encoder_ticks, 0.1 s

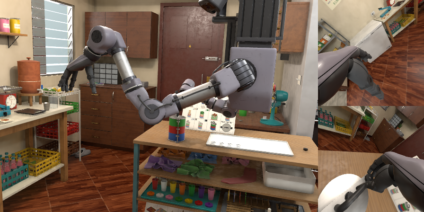R joints 17 40 96 16 -84 43, 524 -559 968, 0 0 -100, 74 -67 0, 21, tips 14 29 124, 22 66 125, 5 64 125, -12 43 55, -28 40 51. L joints 57 26 95 27 -115 3, 592 424 1214, 0 0 -100, -100 0 0, 96, tips 15 12 123, 26 -105 124, 5 -106 125, -16 -106 122, -40 -102 103. Torso joints 789. Base. Camera -90 1323 1357, 36 -91 -18, -93 -38 4
2236,2505,3140,2227,1093,2532,21,14,29,124,22,66,125,5,64,125,-12,43,55,-28,40,51,2696,2349,3131,2359,744,2077,96,15,12,123,26,-105,124,5,-106,125,-16,-106,122,-40,-102,103,789,0,0,2048

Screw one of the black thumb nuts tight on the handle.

2215,2540,3150,2297,1136,2475,21,14,30,124,22,67,125,5,65,125,-12,42,56,-27,40,51,2695,2349,3132,2360,744,2077,96,15,12,123,26,-105,124,5,-106,125,-16,-106,122,-40,-102,103,789,0,0,2048
